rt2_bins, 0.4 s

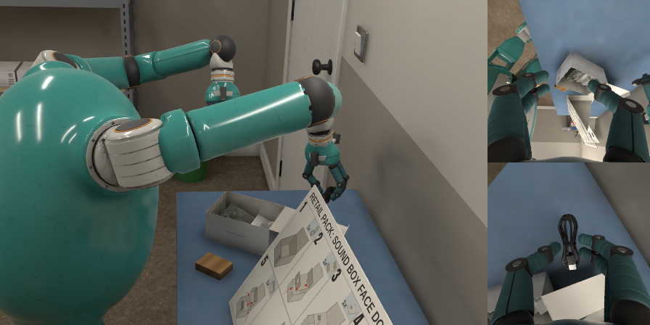R 595 -113 96, 20 -7 -98, 38 -91 15, 26, tips 0 -21 144, 12 22 146, -12 23 146. L 415 103 192, -21 -39 -90, 87 -49 0, 59, tips 0 39 145, 12 -38 146, -12 -38 147. Base. Camera -324 -1064 834, 51 73 -46, 83 -55 4

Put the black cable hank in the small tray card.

0 115 177 152 102 119 161 231 128 128 128 128 128 128 128 128 128 128 128 128 128 128 128 134 128 128 128 128 128 128 128 128 128 128 128 128
